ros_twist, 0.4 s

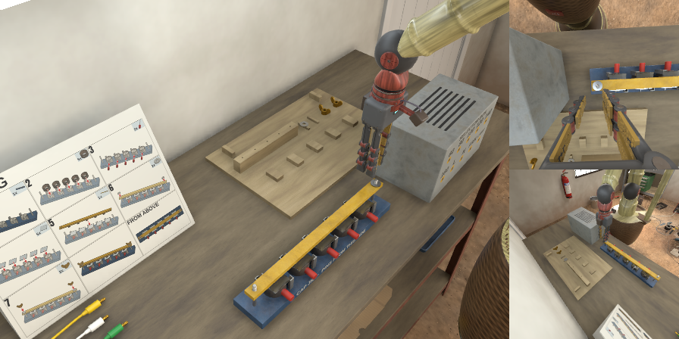R 447 179 971, 0 1 -100, -16 99 1, 35. Base. Camera -99 910 1740, 60 -44 -67, -59 -81 0

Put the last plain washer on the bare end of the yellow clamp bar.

twist: {linear: {x: 0.225, y: -0.041, z: 0.002}, angular: {x: 0.00, y: 0.00, z: 0.00}}
gripper: {position: 0.040}
cmd_vel: {linear: {x: 0.000, y: 0.000}, angular: {z: 0.000}}
